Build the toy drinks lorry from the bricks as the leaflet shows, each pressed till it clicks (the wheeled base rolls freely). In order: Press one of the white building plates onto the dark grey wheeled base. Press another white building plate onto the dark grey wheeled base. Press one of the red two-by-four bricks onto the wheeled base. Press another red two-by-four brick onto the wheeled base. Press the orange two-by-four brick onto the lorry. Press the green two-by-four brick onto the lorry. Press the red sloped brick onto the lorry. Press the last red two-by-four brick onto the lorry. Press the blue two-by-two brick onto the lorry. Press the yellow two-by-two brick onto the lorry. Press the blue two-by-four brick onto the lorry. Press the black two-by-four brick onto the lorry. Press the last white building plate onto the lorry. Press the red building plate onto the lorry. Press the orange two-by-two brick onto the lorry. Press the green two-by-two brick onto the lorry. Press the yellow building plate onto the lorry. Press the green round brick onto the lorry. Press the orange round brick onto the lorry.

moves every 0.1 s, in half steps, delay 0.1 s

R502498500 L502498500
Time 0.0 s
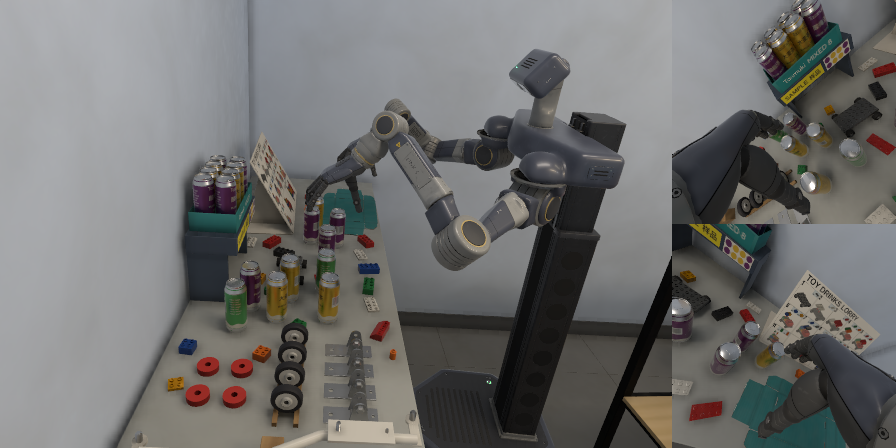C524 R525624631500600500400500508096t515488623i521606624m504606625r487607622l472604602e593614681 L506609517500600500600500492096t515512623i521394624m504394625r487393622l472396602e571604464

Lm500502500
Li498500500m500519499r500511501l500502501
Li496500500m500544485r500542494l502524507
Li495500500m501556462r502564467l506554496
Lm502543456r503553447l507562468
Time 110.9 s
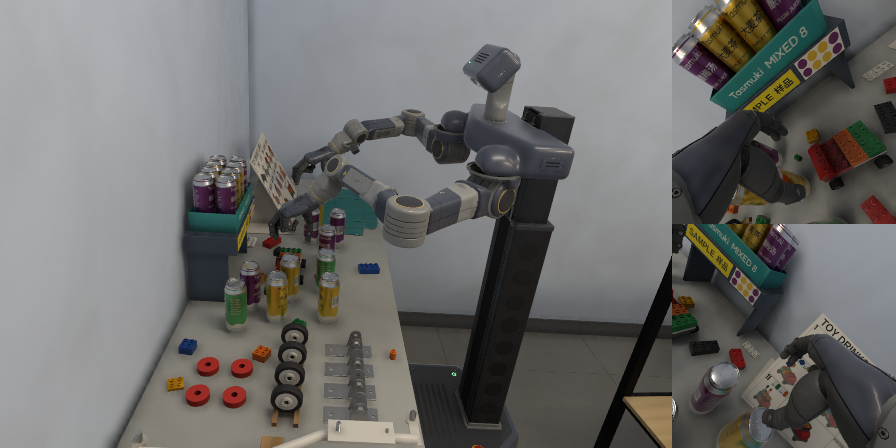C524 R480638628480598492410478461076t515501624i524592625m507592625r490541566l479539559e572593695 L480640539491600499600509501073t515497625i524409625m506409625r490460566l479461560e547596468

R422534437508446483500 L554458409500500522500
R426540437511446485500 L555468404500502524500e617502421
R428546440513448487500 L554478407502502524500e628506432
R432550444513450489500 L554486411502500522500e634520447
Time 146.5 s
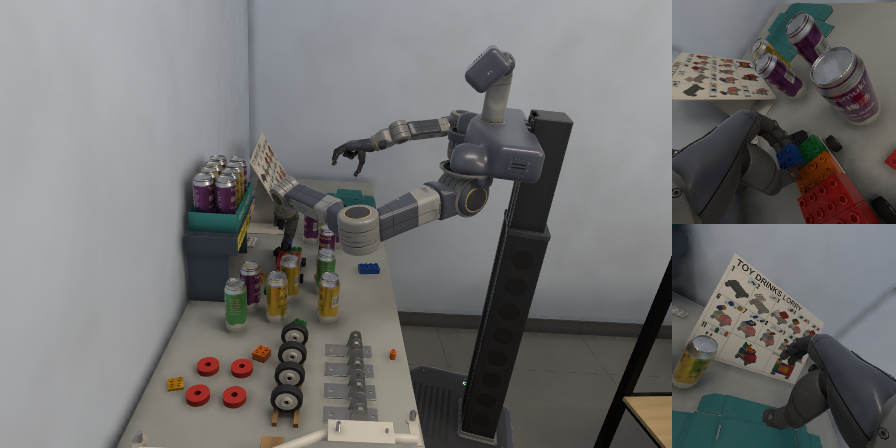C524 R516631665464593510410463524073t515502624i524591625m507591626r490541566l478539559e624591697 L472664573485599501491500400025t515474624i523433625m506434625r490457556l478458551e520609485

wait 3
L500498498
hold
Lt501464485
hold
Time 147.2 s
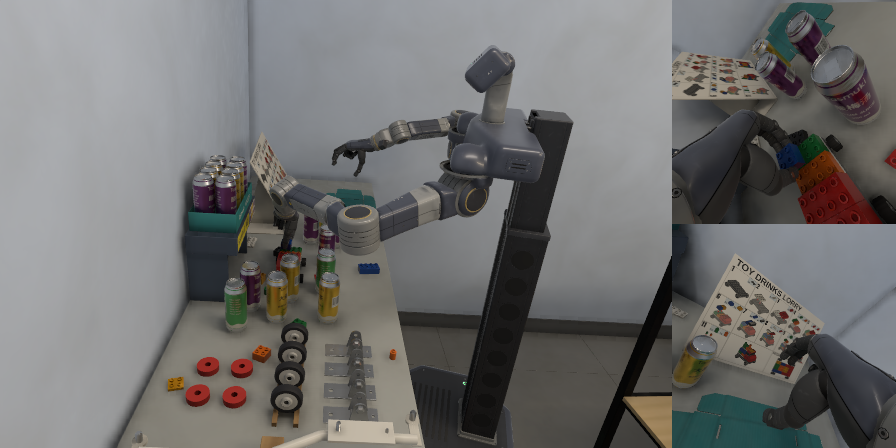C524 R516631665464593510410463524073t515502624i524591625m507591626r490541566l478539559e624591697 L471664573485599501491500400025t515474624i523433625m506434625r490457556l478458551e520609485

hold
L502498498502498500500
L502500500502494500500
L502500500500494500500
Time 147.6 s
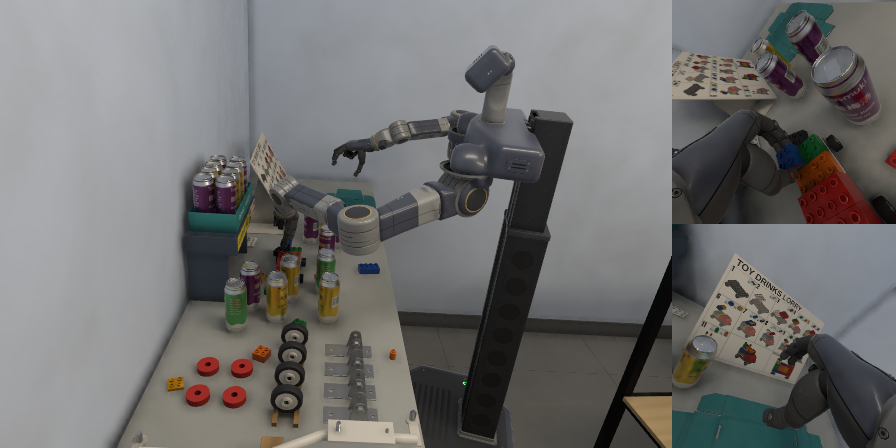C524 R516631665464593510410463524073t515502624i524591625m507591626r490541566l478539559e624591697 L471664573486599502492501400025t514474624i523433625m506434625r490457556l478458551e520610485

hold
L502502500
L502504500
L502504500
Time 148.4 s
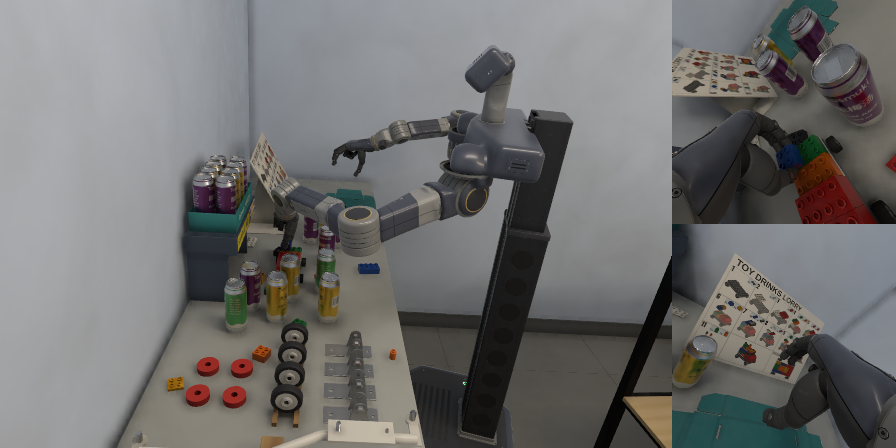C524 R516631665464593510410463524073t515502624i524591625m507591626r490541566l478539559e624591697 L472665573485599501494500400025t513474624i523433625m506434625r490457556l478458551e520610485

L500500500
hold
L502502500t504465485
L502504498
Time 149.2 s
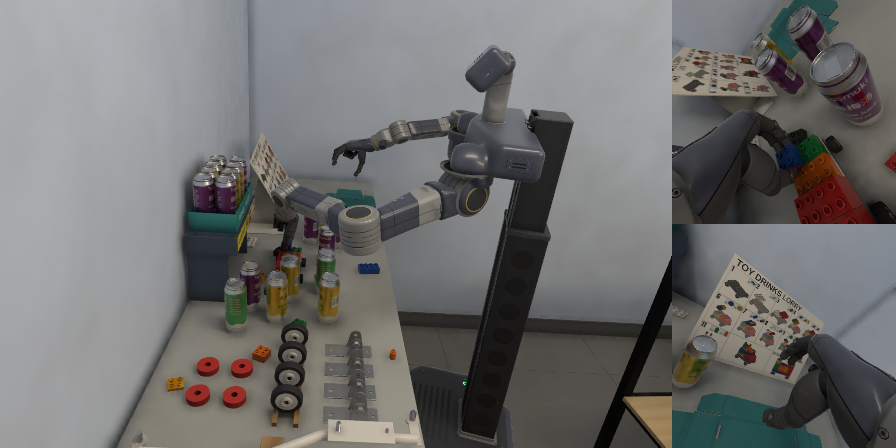C524 R516631665464593510410463524073t515502624i524591625m507591626r490541566l478539559e624591697 L472666573486599500495500400025t514474624i523433625m506434625r490457556l478458551e520609485

L505518493
L507522493496502498500
L507526493
L507528491t505463485m500518493
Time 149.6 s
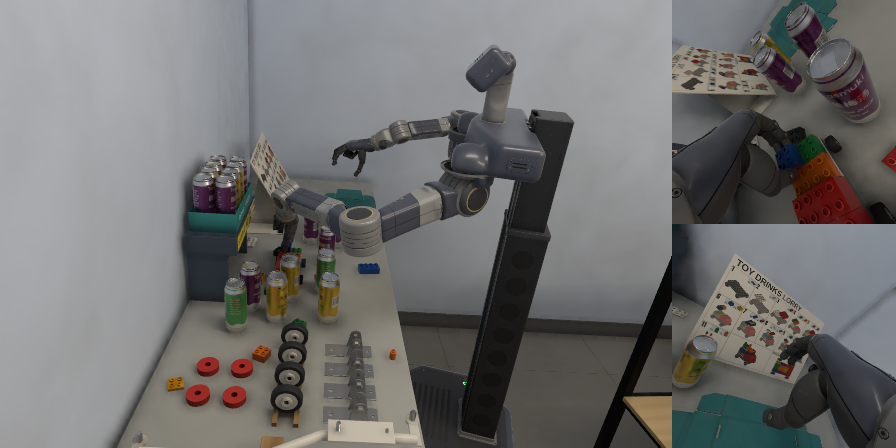C524 R516631665464593510410463524073t515502624i524591625m507591626r490541566l478539559e624591697 L472667572485599500495499400025t514474624i522434624m505435624r490457556l478458551e520610485

L500500498500500500500
hold
hold
hold
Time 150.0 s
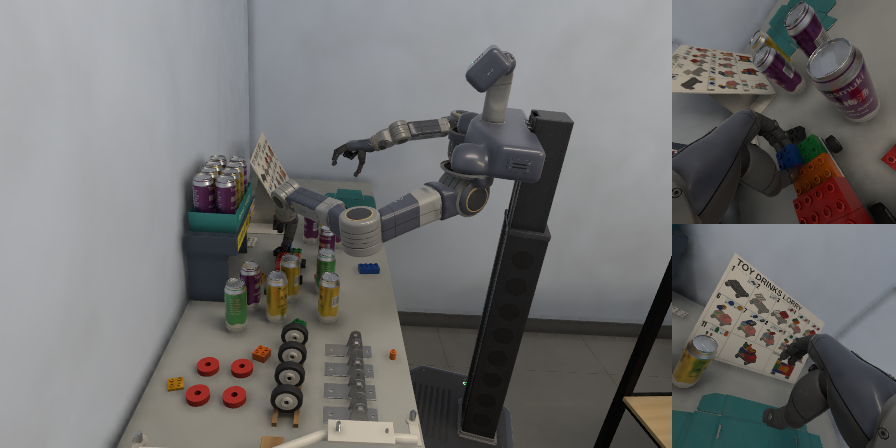C524 R516631665464593510410463524073t515502624i524591625m507591626r490541566l478539559e624591697 L471666572485599500495499400026t514474624i523434624m507434625r490457556l478458551e521610484

hold
hold
hold
L502506500t503470489i499513496m499515494
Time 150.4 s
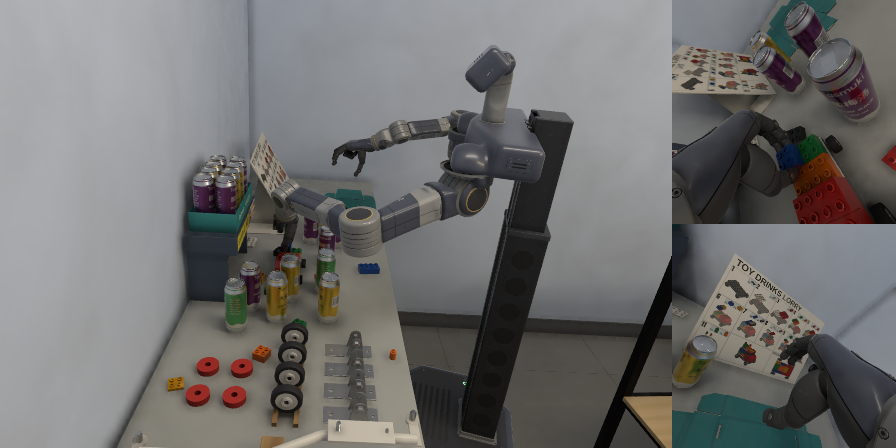C524 R516631665464593510410463524073t515502624i524591625m507591626r490541566l478539559e624591697 L471666572485599500495499400026t514474624i523434624m507434625r490457556l478458551e521610484

Lt501488497i500505499m500506498
L502502498t500501500i500499500m500499500
L502498498t500502500i500498500m500498500
L502496498t500502500i500497500m500497500
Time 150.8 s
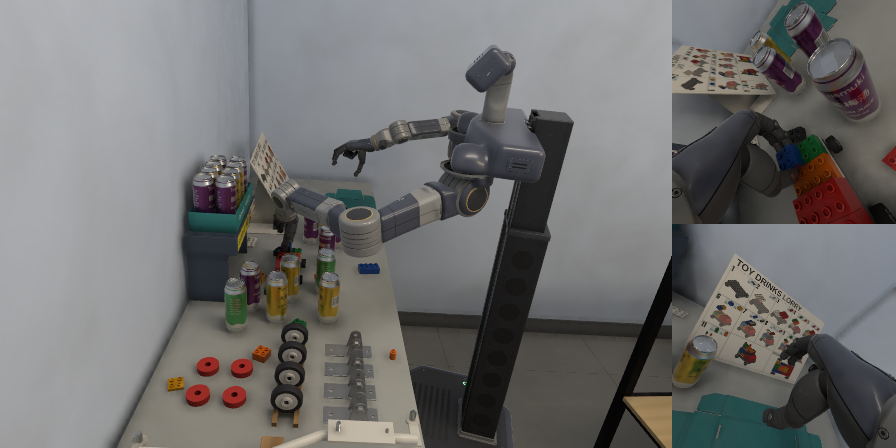C524 R516631665464593510410463524073t515502624i524591625m507591626r490541566l478539559e624591697 L471666572485599500495499400029t514477624i523433625m507433625r490457556l478458551e521610484

L502490500t500503500i500496500m500496500
L502468500t500507500i500492500m500493500r500500503l500501501
L502452500t501505500i500494500r500500504l501502505e496470498
L502464498t501502500i500497500r500504505l501502504
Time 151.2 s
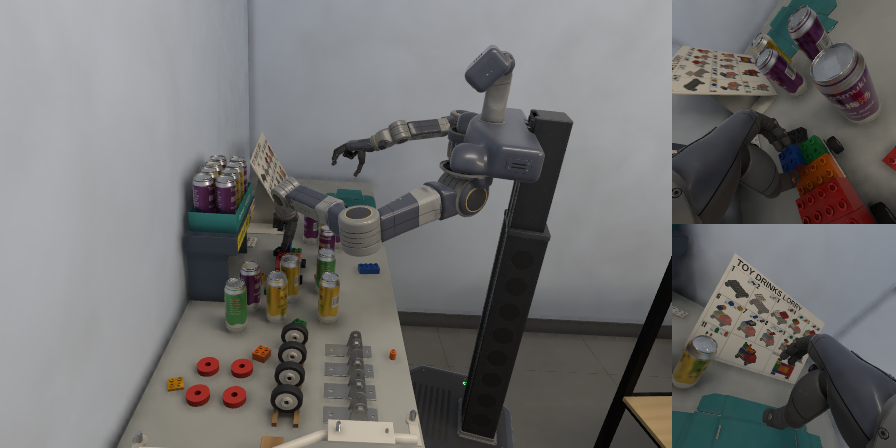C524 R516631665464593510410463524073t515502624i524591625m507591626r490541566l478539559e624591697 L471662572485599500495499400039t514481624i523427625m507427625r490457557l478459551e520606484

Lm500499500r500502506l501502504
Lr500500503l500501504
Lr500499503
Lr500500502l500499503
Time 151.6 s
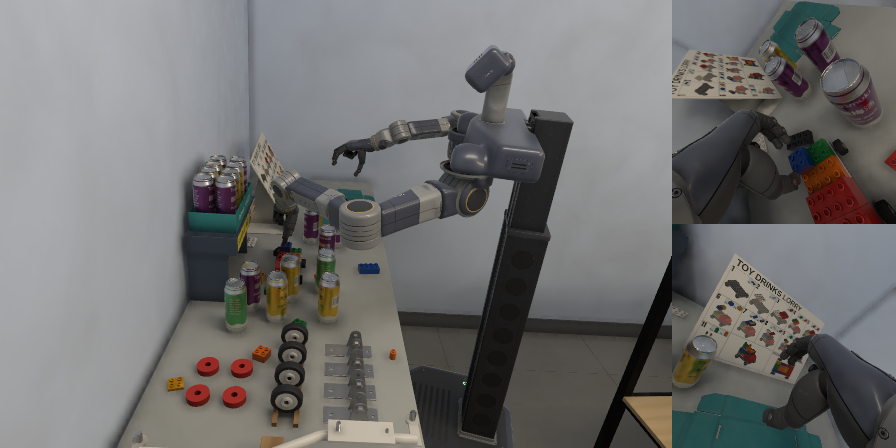C524 R516631665464593510410463524073t515502624i524591625m507591626r490541566l478539559e624591697 L471659572485599500495499400042t515482624i523425625m507425625r490459563l478461557e520605484

Ll501500502
L497492492498500502500t500492500i500507500m500508500r500501502
L490478481497498506500t500489500i500510500m500512500
L474476458492498517500t500489500i500510500m500512500
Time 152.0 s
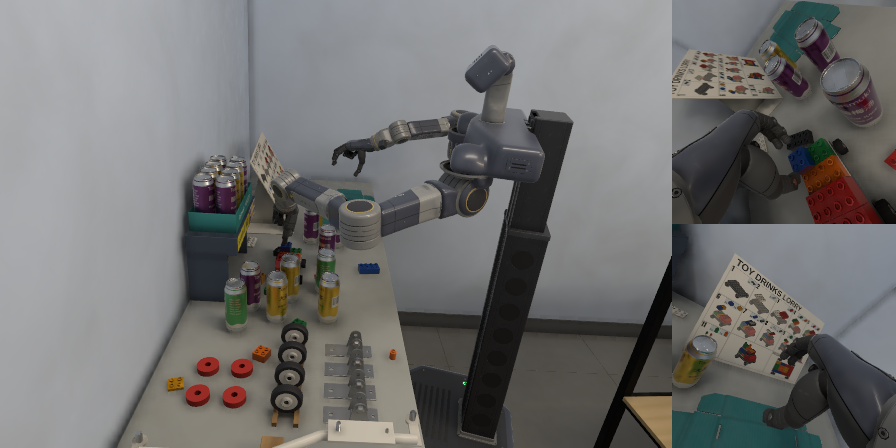C524 R516631665464593510410463524073t515502624i524591625m507591626r490541566l478539559e624591697 L471658571484599499495498400035t515478624i523429625m507429625r490460566l479461559e520604483

L455490428485496528500t500491500i500509500m500505500e517472470
L443506411479494534500t500498500i500503500m500504500
L441516405477494536500t500498500i500503500
L453526422481496530500t500501500i500499500m500501500
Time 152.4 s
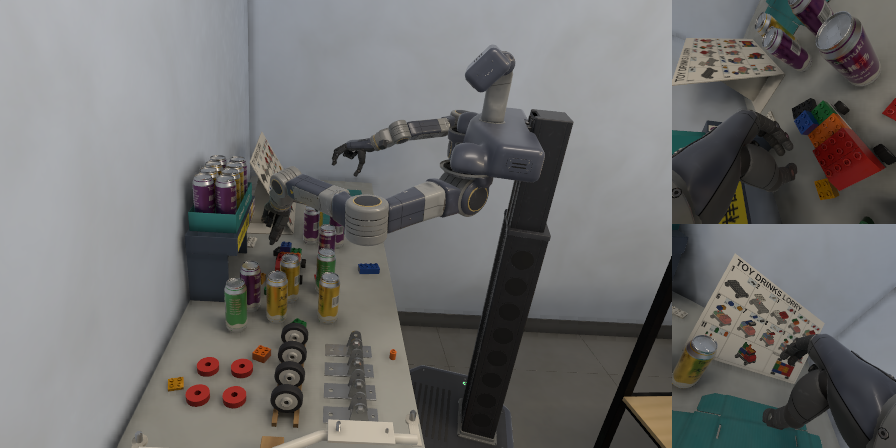C524 R516631665464593510410463524073t515502624i524591625m507591626r490541566l478539559e624591697 L459657555464592486500485401016t515469624i523438625m507438625r490460566l479461560e525600476

L471538452488498519500t500493498i500503499m500503498r500500499l500500499e509506489
L488534477493500511500t500498500i500501500m500501500r501500500l500499500
L497516492t500494499m500503499r500500499
Lt501488496i499505499m499506498r500500497l500499498
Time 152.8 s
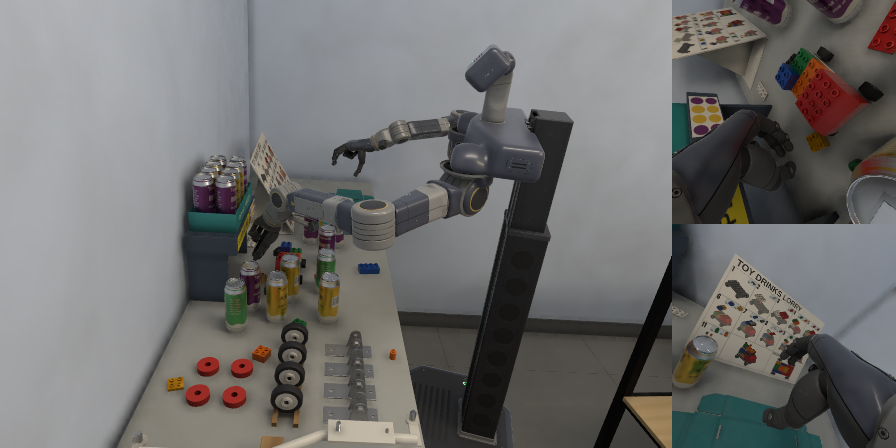C524 R516631665464593510410463524073t515502624i524591625m507591626r490541566l478539559e624591697 L453663545453585478504477403011t515466623i523440625m507440625r491460566l479461559e526601474

Lt500501501i500500501m500499501r499500500l500501500
Lt500499500i500501500m500501500l500501500
L502510500t499506502i501498501m500497501r500500502
L502532500t500504501m500498500
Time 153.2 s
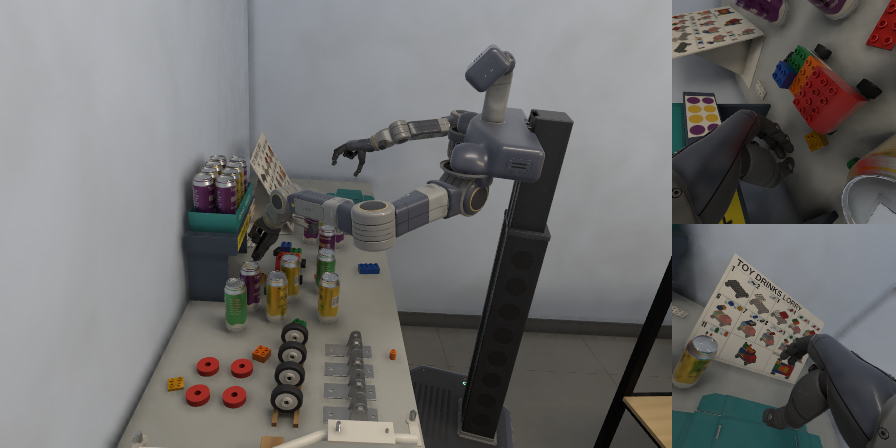C524 R516631665464593510410463524073t515502624i524591625m507591626r490541566l478539559e624591697 L453663545453585478504477403006t515463623i523441625m506442624r490460565l478461559e526602474

L502544500m500498501
L502544500
L502532500
L502514500
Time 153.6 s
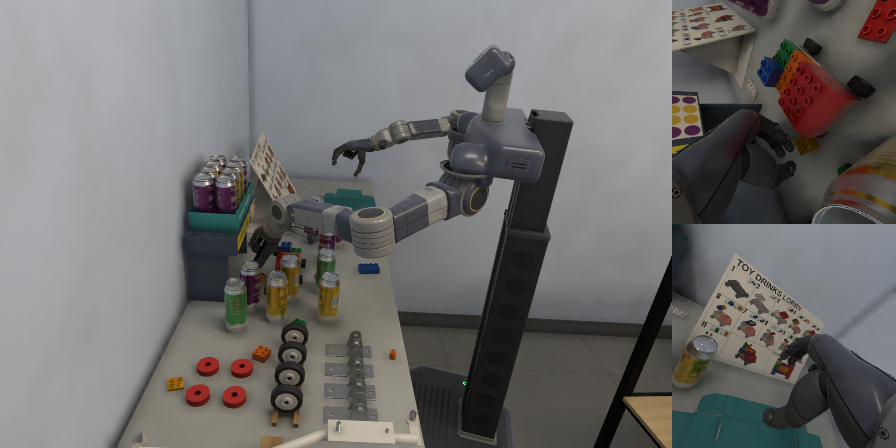C524 R516631665464593510410463524073t515502624i524591625m507591626r490541566l478539559e624591697 L453673545453585478504477403011t515466624i524440625m506440625r490460566l478461559e526607475

hold
hold
L502502498
L502506498
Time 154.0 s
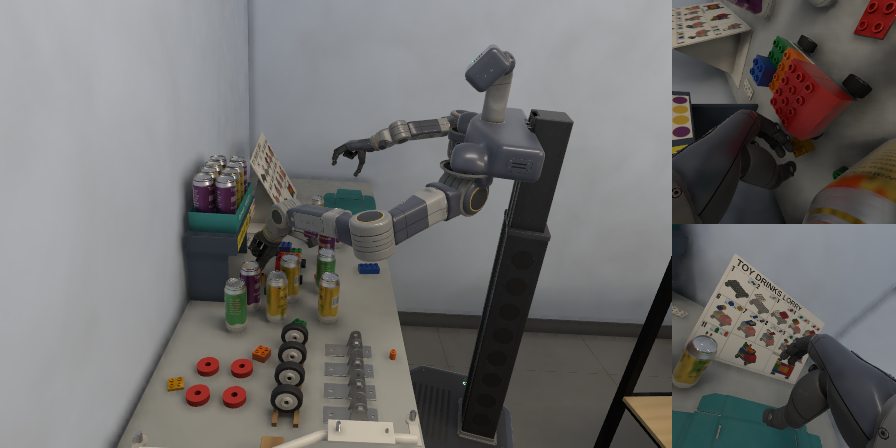C524 R516631665464593510410463524073t515502624i524591625m507591626r490541566l478539559e624591697 L453674545453585478504477403011t515466624i524440625m506440625r490460566l478461559e527608475

L502510500
L502510500e496500504
L502510500
L502510498
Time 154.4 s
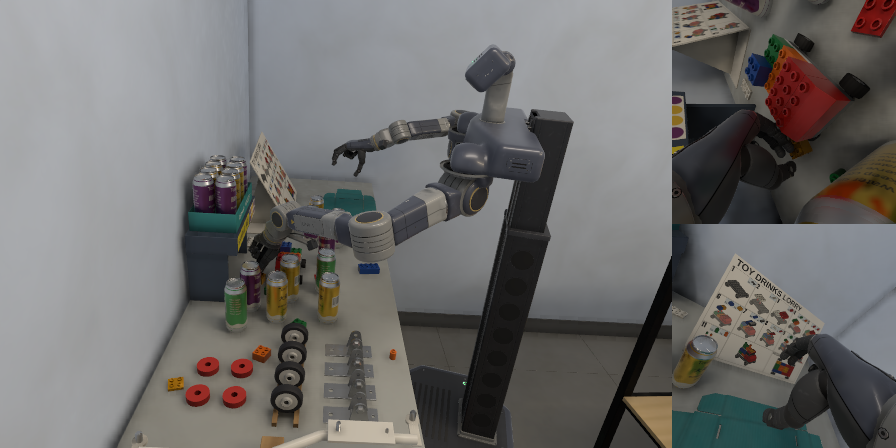C524 R516631665464593510410463524073t515502624i524591625m507591626r490541566l478539559e624591697 L453675545452585478504477403010t515466624i523442625m506440625r490460566l478461559e526608475

L502514496i500497501
hold
L502498496i501494502
L499498494i502493502
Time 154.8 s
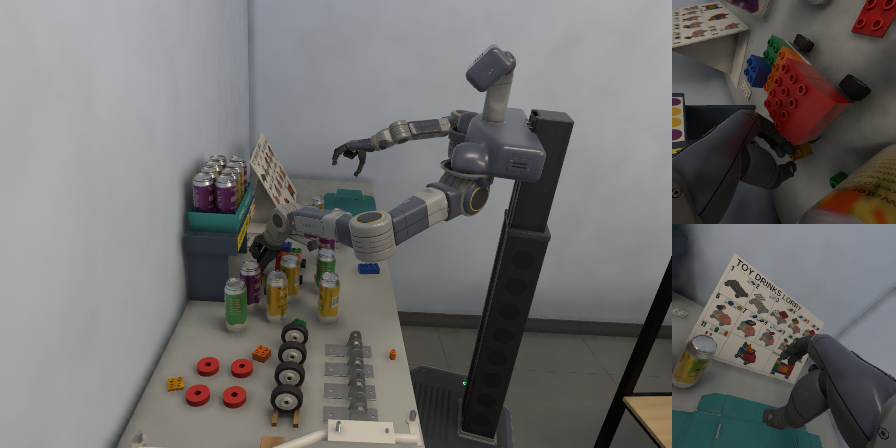C524 R516631665464593510410463524073t515502624i524591625m507591626r490541566l478539559e624591697 L453676546452585478504477403010t515466624i523443624m506440625r490460566l478461559e526608476

Li502494502
Li502494502
L502502498
Li501494502
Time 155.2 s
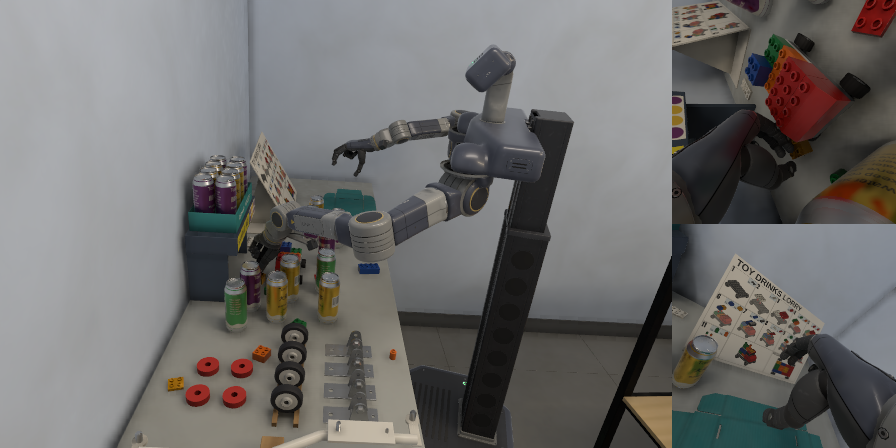C524 R516631665464593510410463524073t515502624i524591625m507591626r490541566l478539559e624591697 L453675545452585478504477403011t515466624i524441625m506440625r490460566l478461559e526608476

L502504498i501494502
L502508496i501493502
L502508504
L504508518
L505508532i502491502
L506506538
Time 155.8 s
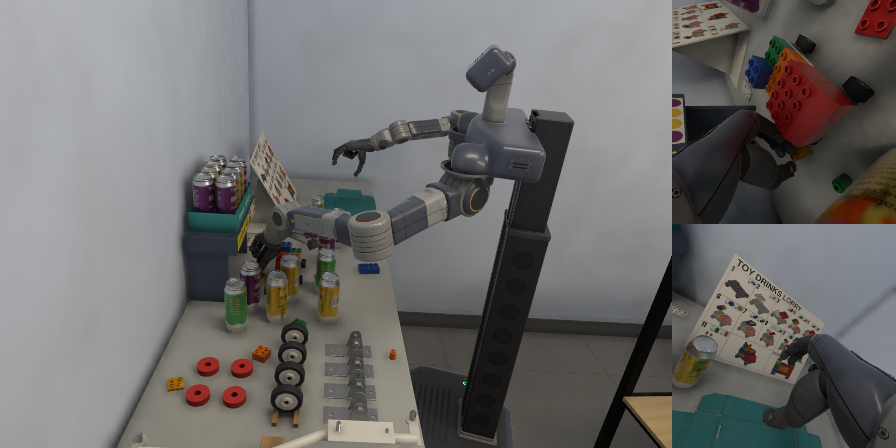C524 R516631665464593510410463524073t515502624i524591625m507591626r490541566l478539559e624591697 L453676549452585478504477403010t515466624i523444624m506440625r490460566l478461559e525608478

L506506538i503488503
L506506538i503487503
L505506536i503486503
L506506538
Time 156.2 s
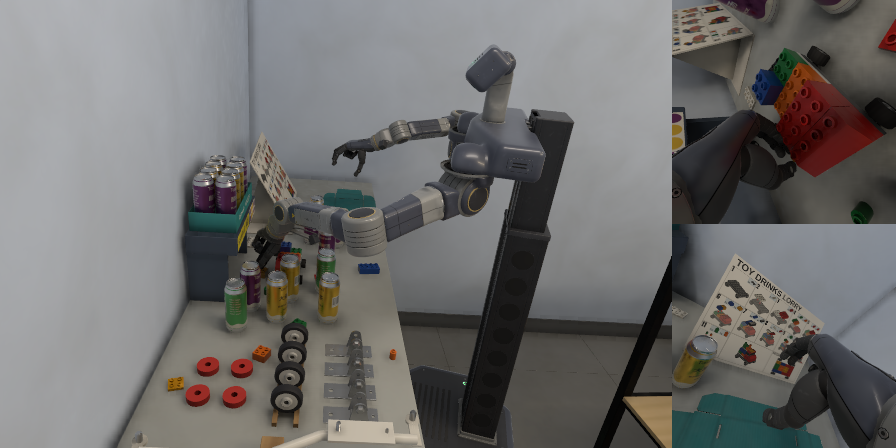C524 R516631665464593510410463524073t515502624i524591625m507591626r490541566l478539559e624591697 L454676557452585478504477403010t515466624i523443624m506440625r490460566l478461559e522608482

L506506538i503486503
L506506538i503486503
L508508537i503485504
L507508535
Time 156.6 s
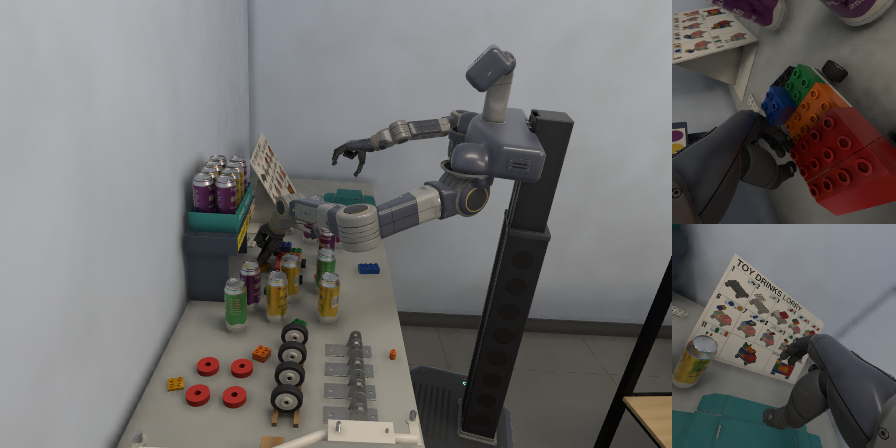C524 R516631665464593510410463524073t515502624i524591625m507591626r490541566l478539559e624591697 L454675564452585478504477403011t515466624i524442624m506440625r490460566l478461559e519609487

L505506536
L506508538i503485503
L505510530
L505510514
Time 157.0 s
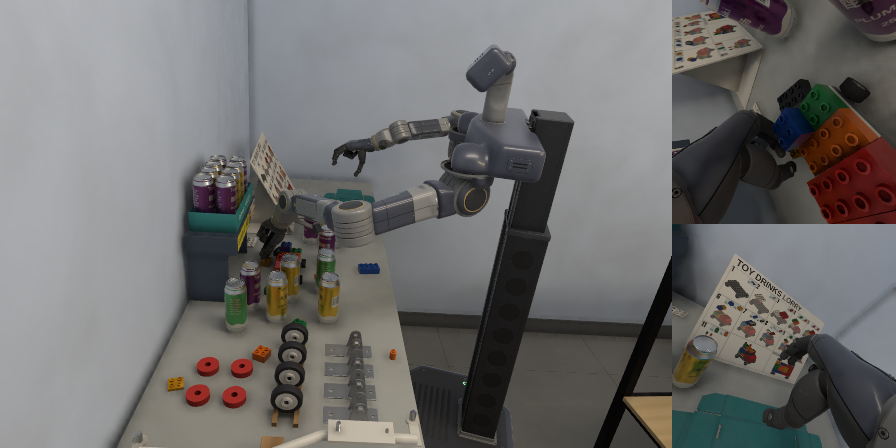C524 R516631665464593510410463524073t515502624i524591625m507591626r490541566l478539559e624591697 L455675572452585478504477403011t515466624i524441625m506440625r490460566l478461559e516609493

hold
L504508502
Li503485503
L504500504t500508500i502476501m500492500
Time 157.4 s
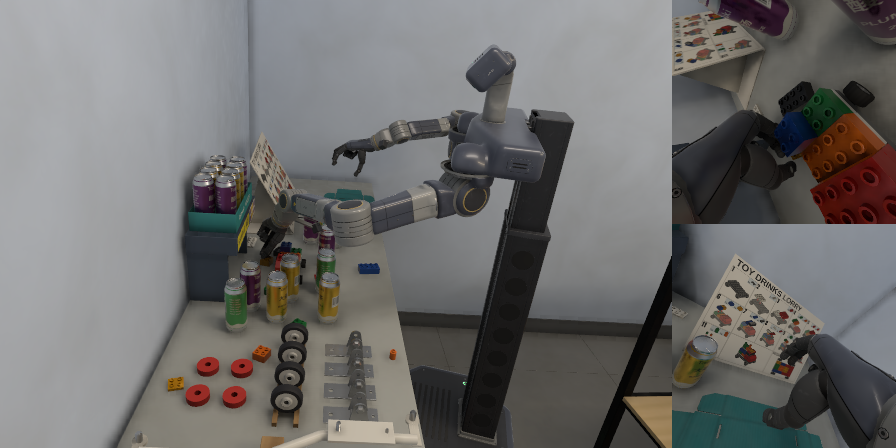C524 R516631665464593510410463524073t515502624i524591625m507591626r490541566l478539559e624591697 L455675572452585478504477403011t515466624i524441625m506440625r490460566l478461559e516609493

L504482502t500516500i503469500m500484500
L502462502t500518500i502463497m500482500
L500448500500498500500i499477496e498468496
L504452498i498503499
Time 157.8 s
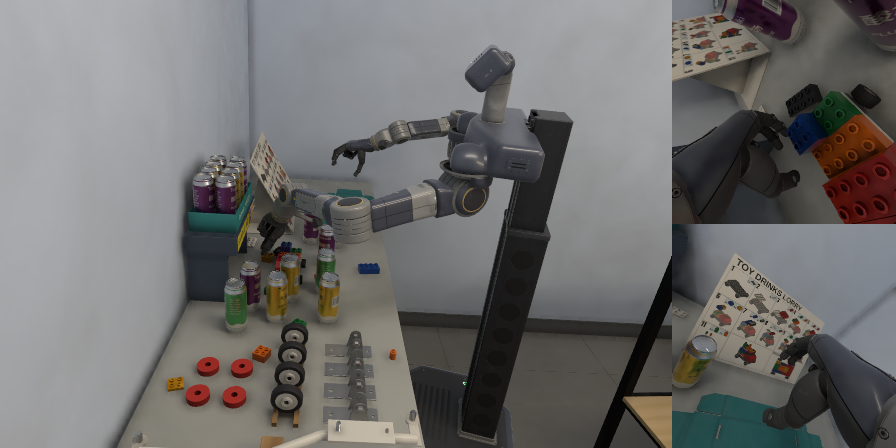C524 R516631665465593510410463524073t515502624i524591625m507591626r490541566l478539559e624591697 L455668573453585478504477403055t515483624i526404624m506422625r490460566l478461559e516605492

L504474498i498515501
Li499516502
Li500509501
hold
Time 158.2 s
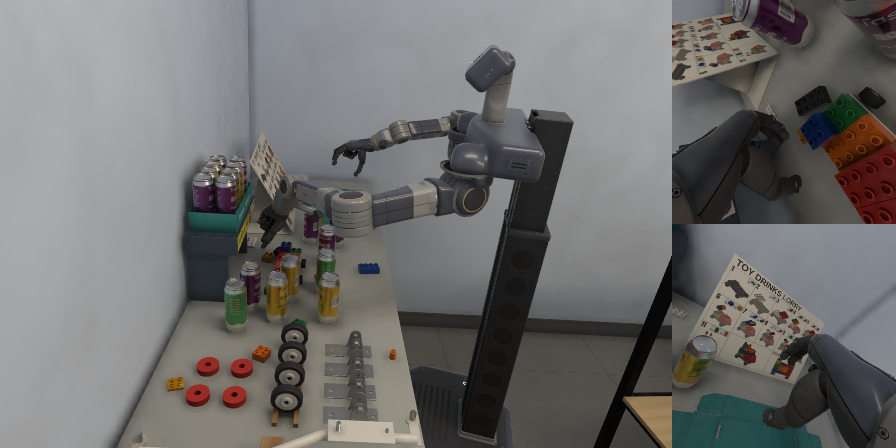C524 R516631665464593510410463524073t515502624i524591625m507591626r490541566l478539559e624591697 L455665572453585478504477403051t515485624i524419625m506421625r490460566l478461559e516603492

hold
L502492500500516500500t500498500i500503500m500503500
L502486498500532500500t500489500i500511500m500512500
L500488496502534502500i500512500m500512500
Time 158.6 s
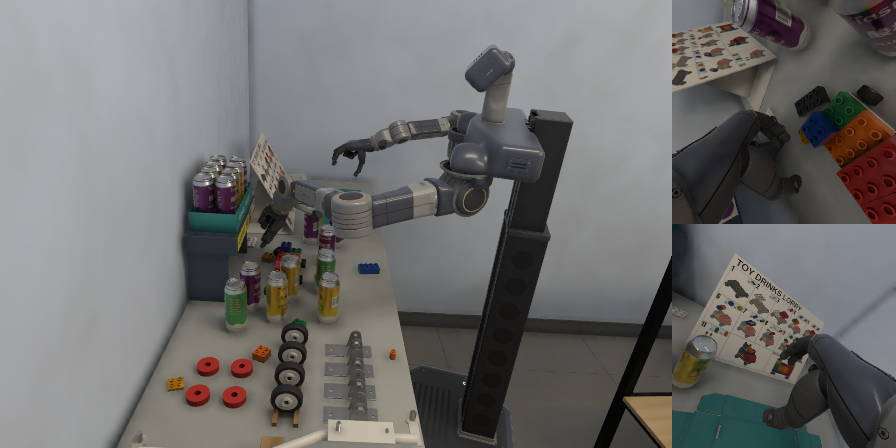C524 R516631665464593510410463524073t515502624i524591625m507591626r490541566l478539559e624591697 L455664573451585483493477403044t515483624i524424625m506424625r490460566l478461559e516604491

L500494498502532502500t500489500i500512500m500512500
L500498498500520500500t500490500i500508500m500505500
L502500500t500491500i500506500m500505500
Lt500497500i500505500m500505500
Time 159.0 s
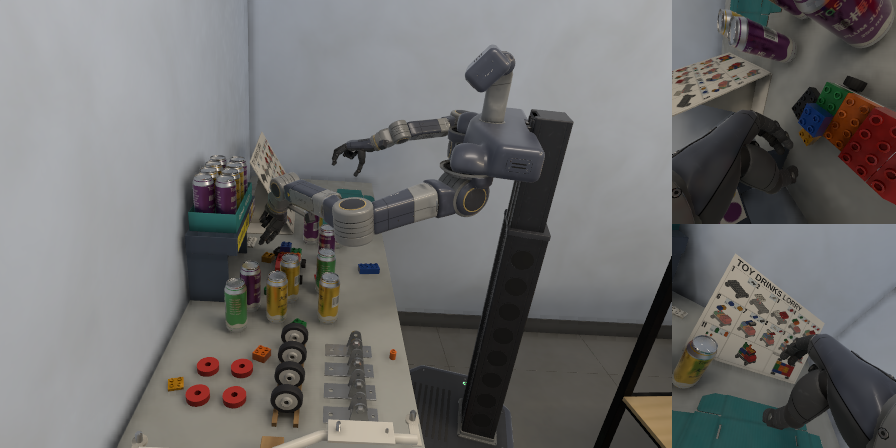C524 R516631665464593510410463524073t515502624i524591625m507591626r490541566l478539559e624591697 L455663573448585491478477405019t515470624i524437626m506435626r490460566l478461559e517607490

Lt500497500
L502502498t500495499i499504499m500503499
L502520498t500498499i499502499e498504504
L502540498t500499500i500499500
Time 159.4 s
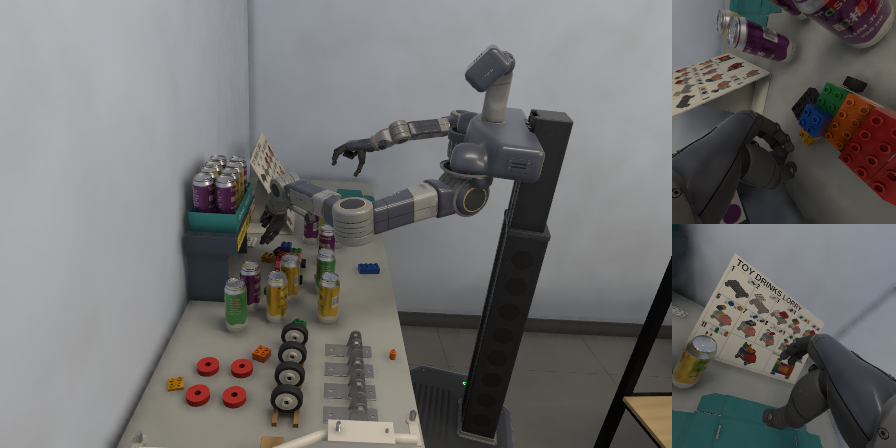C524 R516631665464593510410463524073t515502624i524591625m507591626r490541566l478539559e624591697 L455665573448585491478477405010t515465624i523441625m506440625r490460566l478461559e517607491

L502546498i500499501m500499501
L502540498t500501501m500499501
L502522498
hold
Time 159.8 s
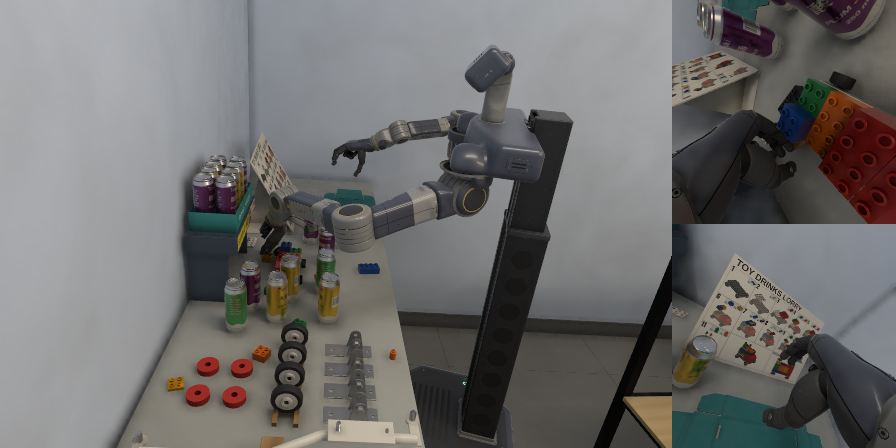C524 R516631665464593510410463524073t515502624i524591625m507591626r490541566l478539559e624591697 L455673573448585491478477405012t515467624i523440626m506439626r490460566l478461559e517612491

hold
L502500500
L502504500
L502508498
L502510498
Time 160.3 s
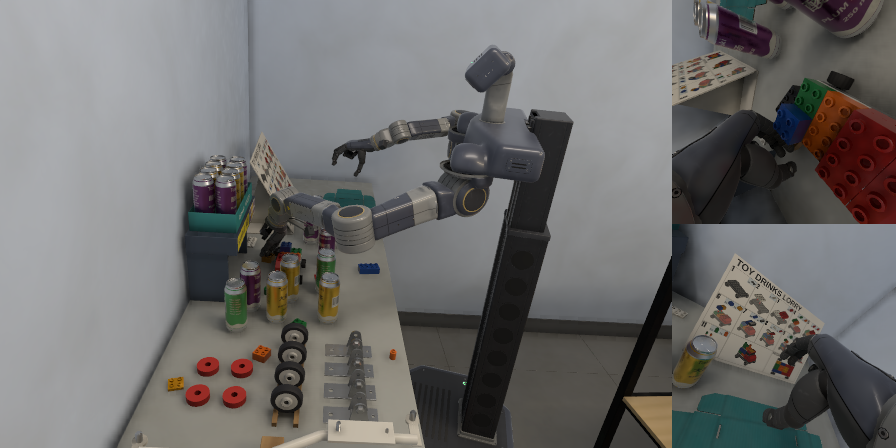C524 R516631665464593510410463524073t515502624i524591625m507591626r490541566l478539559e624591697 L455674573448585491478477405012t515467625i523440626m506439626r490460566l478461559e517612491

L502510498
L502510500
L502510500
L502510500i501497500
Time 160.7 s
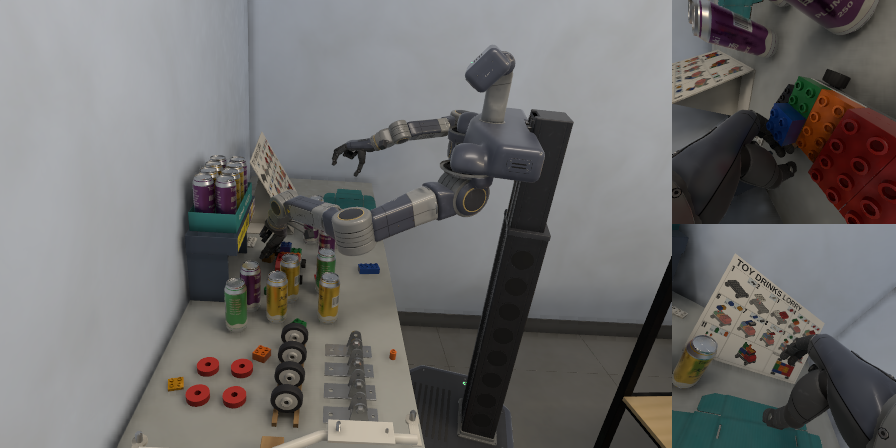C524 R516631665464593510410463524073t515502624i524591625m507591626r490541566l478539559e624591697 L455676573448585491479477405010t515467625i523444625m506439626r490460566l478461559e518614492

Li501495501
Li502493501
L502500500i502491502
Li502490502
Li502490503
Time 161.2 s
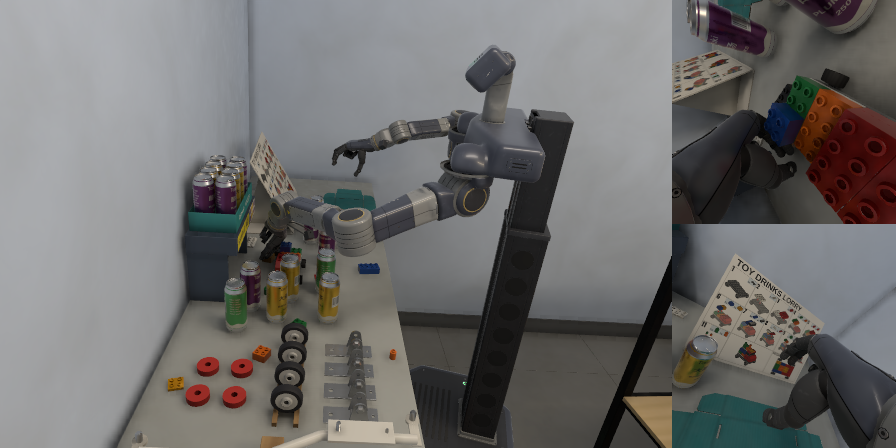C524 R516631665464593510410463524073t515502624i524591625m507591626r490541566l478539559e624591697 L455677573448585491478477405011t515467625i523443624m506439626r490460566l478461559e518614492

Li502491502
L502502500i502491502
hold
Li502492502
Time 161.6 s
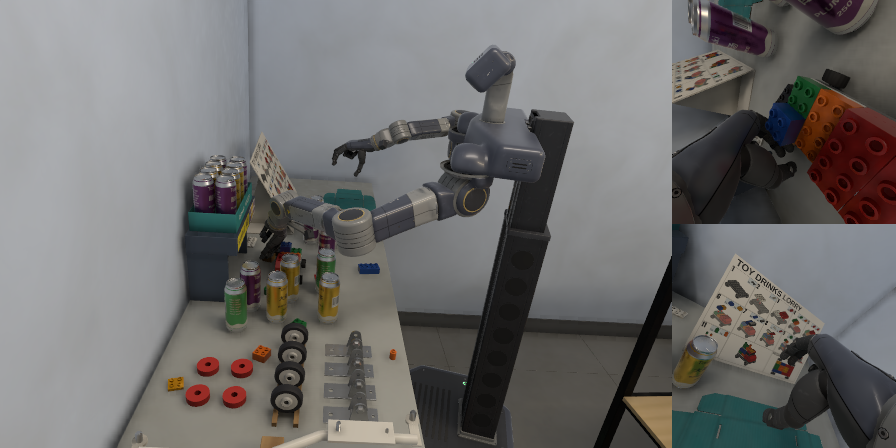C524 R516631665464593510410463524073t515502624i524591625m507591626r490541566l478539559e624591697 L454676573448585492478478405012t515467625i524440625m506439626r490460566l478461559e518614492

hold
L502506500
L500508504
L491506513
L484500520i500499501
L491498515i499504500
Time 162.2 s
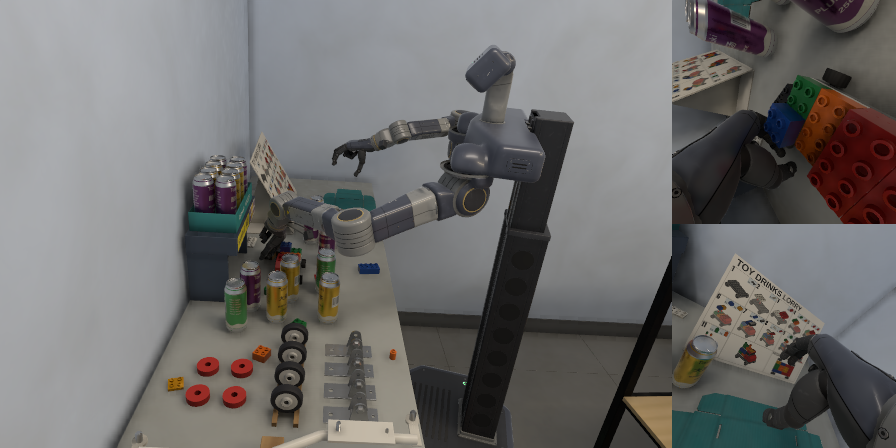C524 R516631665464593510410463524073t515502624i524591625m507591626r490541566l478539559e624591697 L453677575449585491478477405016t515467625i525433627m506439626r490460566l478461559e516614495

L498496504i498506499
hold
Li499503499
L502494498t500505500i500497499m500496500
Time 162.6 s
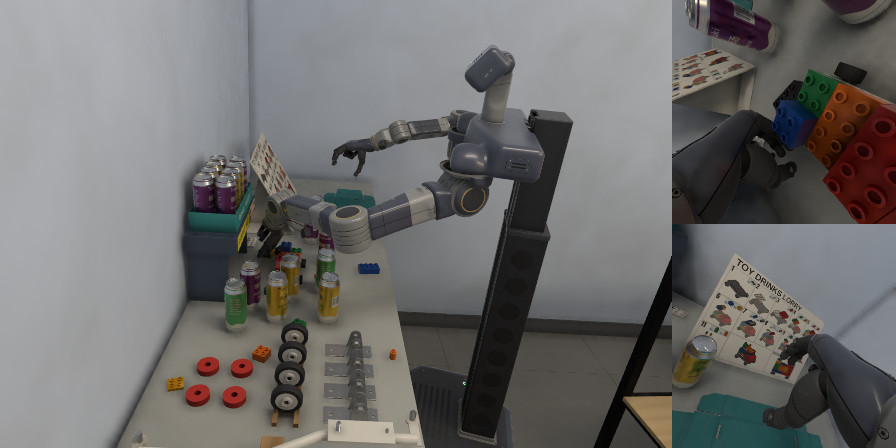C524 R516631665464593510410463524073t515502624i524591625m507591626r490541566l478539559e624591697 L452677576448585491478477405013t515467625i524439626m506439626r490460566l478461559e516614496

L502478498t500513500i500488500m500487500
L502460498t500518500i500482500m500482500
L502448500
L502450500e494474501
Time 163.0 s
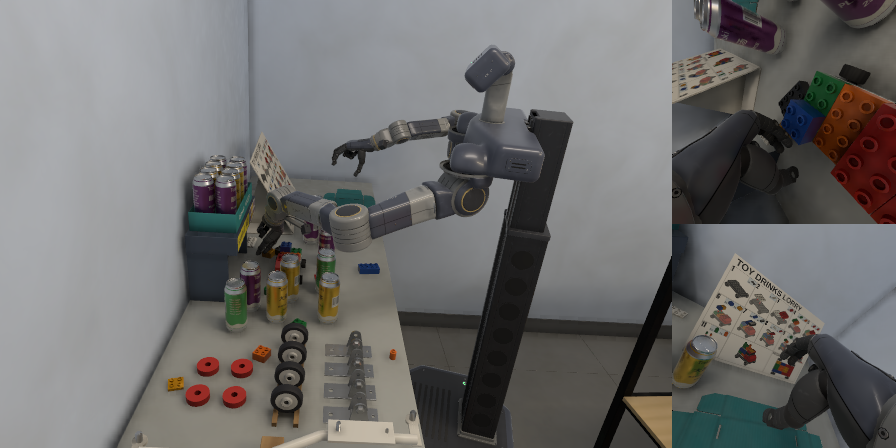C524 R516631665464593510410463524073t515502624i524591625m507591626r490541566l478539559e624591697 L452671576448585491479477405040t515480625i524426626m506425626r490460566l478461559e516611495

L502468498e496480500
L502490498e498494502
Lt500501500e498502504
hold
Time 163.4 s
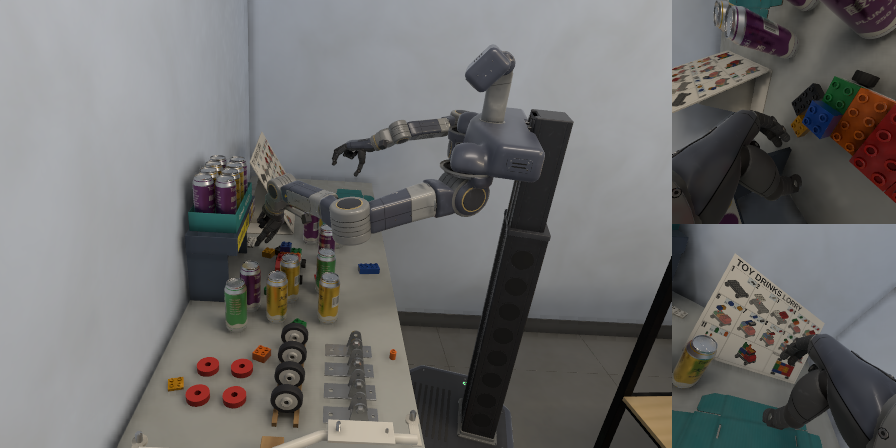C524 R516631665464593510410463524073t515502624i524591625m507591626r490541566l478539559e624591697 L452666576448585491479477405050t515485625i524421626m506421626r490460566l478461559e515608494

Re496508500
Re494544503
Re492584501
Re490600497
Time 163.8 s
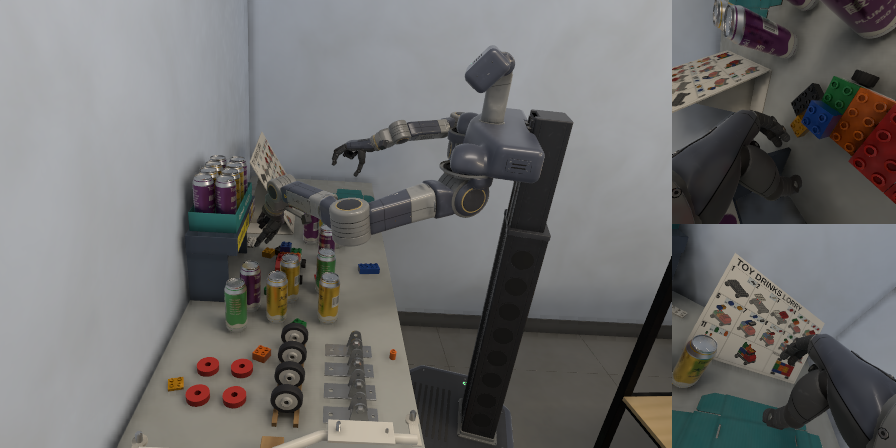C524 R516631665464593510410463524073t515502624i524591625m507591626r490541566l478539559e624600697 L452666576448585491479477405050t515486625i524421626m506421626r490460566l478461559e515608494

Re483600490
Re478596482
Re474592476
Re471590471
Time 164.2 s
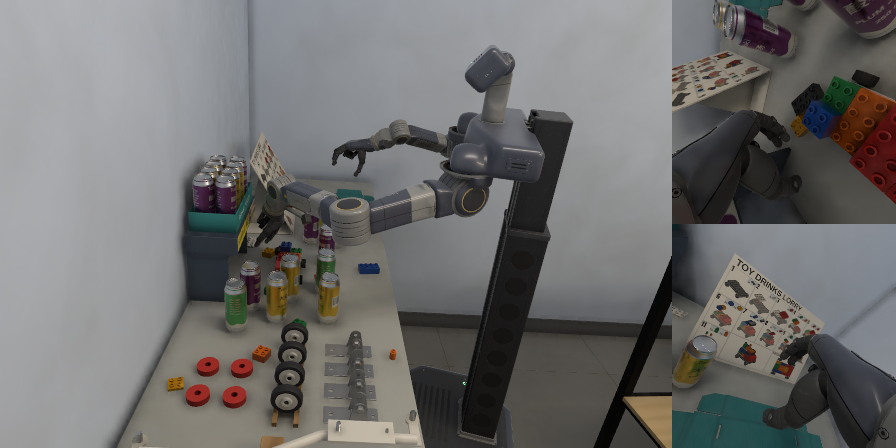C524 R516631665464593510410463524073t515502624i524591625m507591626r490541566l478539559e620622694 L452666576448585491478477405050t515486625i524421626m506421626r490460566l478461559e515609494

Re467586465
R502498498e464580459
Re462574455
Re461568451
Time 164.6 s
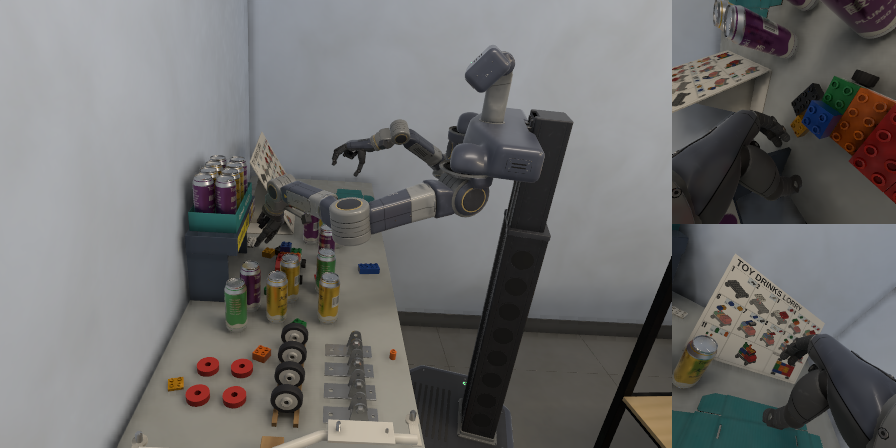C524 R516631665464593510410463524073t515502624i524591625m507591626r490541566l478539559e613640685 L452666576448585491479477405050t515486625i524421626m506421626r490460566l478461559e515609494

Re461562449
Re459554448
Re459548448
Re461542447
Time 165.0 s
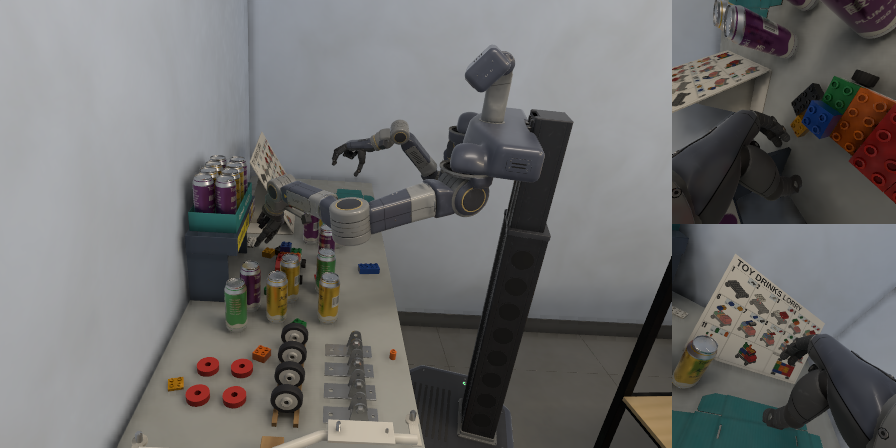C524 R516631665464593510410463524073t515502624i524591625m507591626r490541566l478539559e605652673 L452666576448585491479477405050t515486625i524421626m506421626r490460566l478461559e515609494

Re463534449
hold
hold
hold
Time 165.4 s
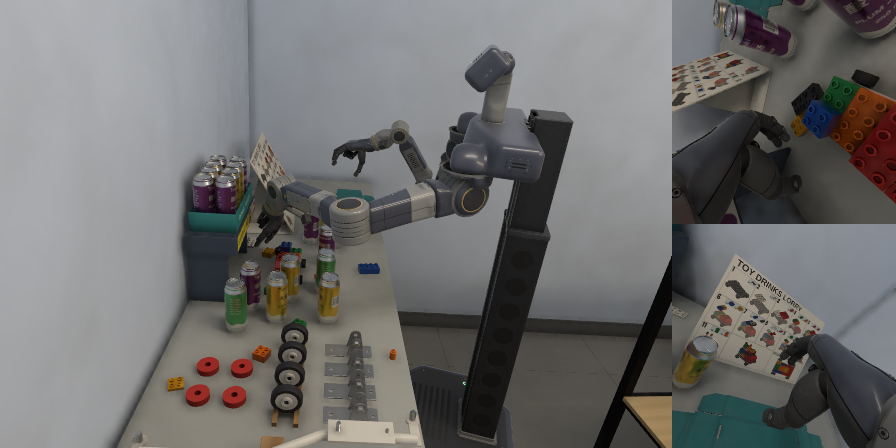C524 R516631665465593510410463524073t515502624i524591625m507591626r490541566l478539559e600657667 L452666576448585491478477405050t515486625i524421626m506421626r490460566l478461559e515609494

Le500514504
Le505538508
Le509552509
Le509556515
